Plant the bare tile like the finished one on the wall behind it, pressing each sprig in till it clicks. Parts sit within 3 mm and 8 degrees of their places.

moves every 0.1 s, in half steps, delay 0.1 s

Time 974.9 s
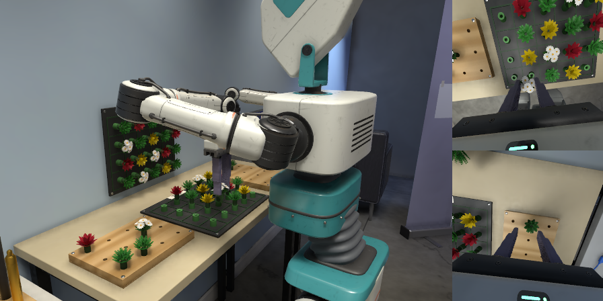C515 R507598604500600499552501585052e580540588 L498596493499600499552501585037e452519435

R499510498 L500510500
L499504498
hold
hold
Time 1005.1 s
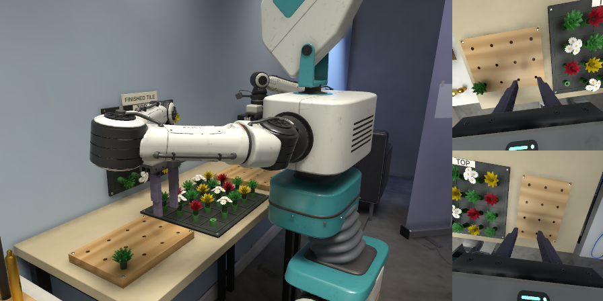C515 R532581575499600500552501585052e603535590 L458596454501600501553499585052e456530381

L451500407
L451502407
L451502407
L455502412
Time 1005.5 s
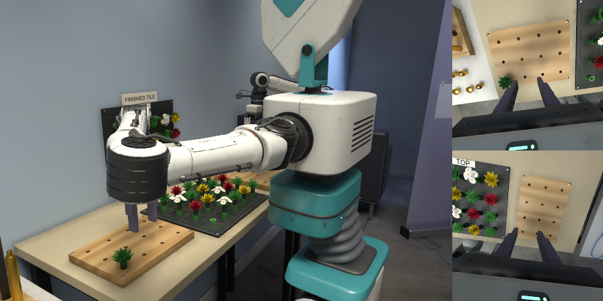C515 R532581575499600500552501585052e603535590 L448597433500600501553499585052e468536363

L460506423
L472510446
L488514477
L496512495
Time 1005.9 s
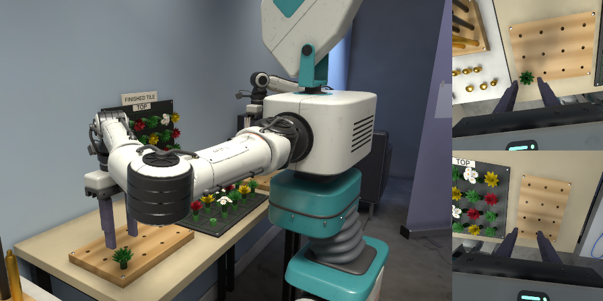C515 R532581575499600500552500585052e603535590 L441598419501600501553499585052e478540355

hold
L501502502
hold
hold
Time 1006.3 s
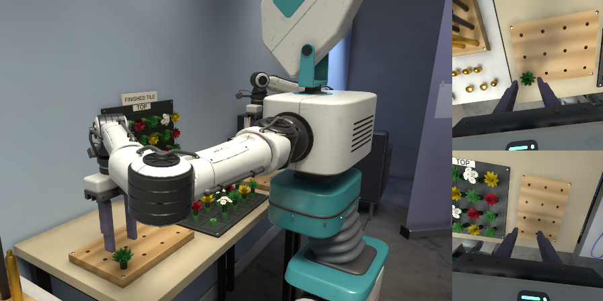C515 R532581575499600500552500585052e603535590 L440600419500600500553500585052e478540354

L500522500500500500497
L500542500
L500546500
L500538500
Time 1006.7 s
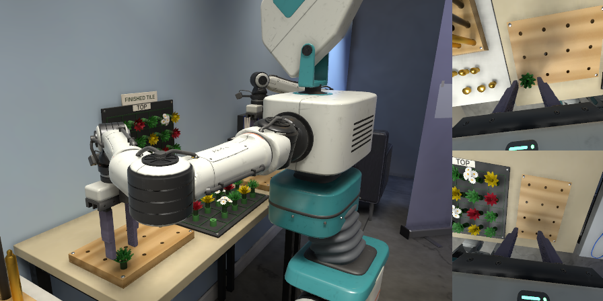C515 R532581575499600500552500585052e603535590 L440604419500600500553500585052e478540354

L500524500501500502497
L498512501
L500506500500500500497
hold
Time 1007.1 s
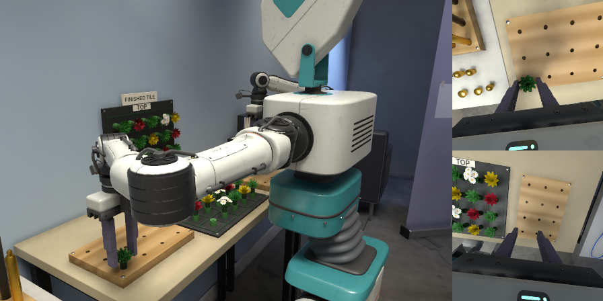C515 R532581575499600500552500585052e603535590 L440610419500600500553500585047e478540354

L500502500500500500497
hold
L500498500500500500497
L500482500
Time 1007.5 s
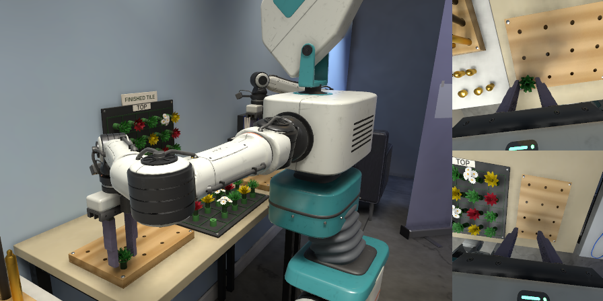C515 R532581575499600500552500585052e603535590 L440610419500600500553500585043e478540354

L500460500500500500497
L501448502
L505446506500500500497
L525456531
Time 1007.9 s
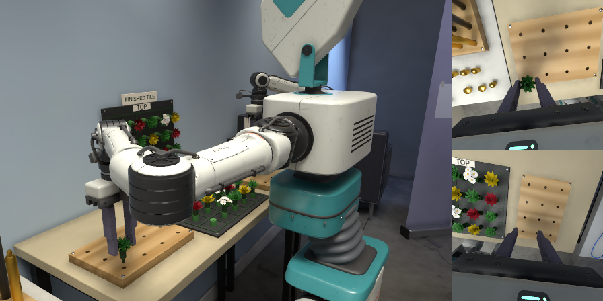C515 R532581575499600500552500585052e603535590 L441601419500600500553500585040e478540354

L550472560500500500497
L563486578
L568494582499500498497e450476547
L569498583e447470556
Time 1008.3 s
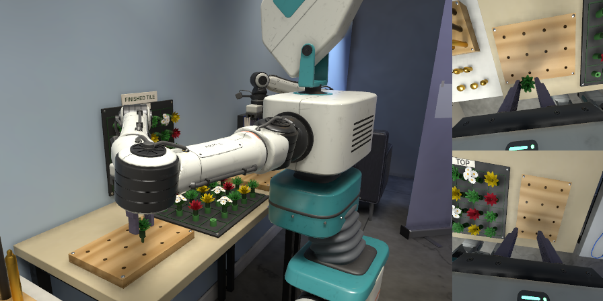C515 R532581575499600500552500585052e603535590 L450596430499600500553501585039e472538359

L570500585502500499497e446468568
L569500586e446468578
L569500586e447466589
L570500585502500499497e451468601
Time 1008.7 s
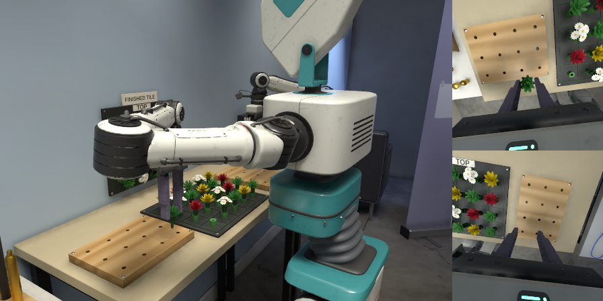C515 R532581575499600500552500585052e603535590 L467596451499600499553501585038e460531374

L570500585e458470611
L569500586e467470617
L568502584e477474617
L562504576e487482607
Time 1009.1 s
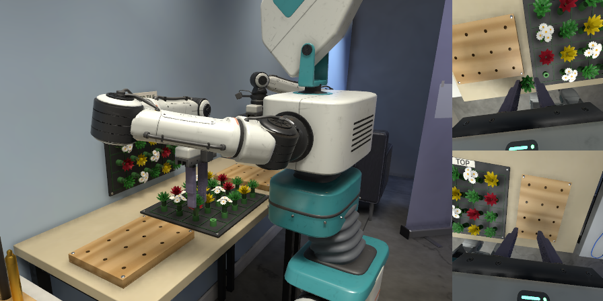C515 R532581575499600500552500585052e603535590 L480596467499600499553501585037e450524399

L551506562e495488588
L529512536
L510516513
L500510503
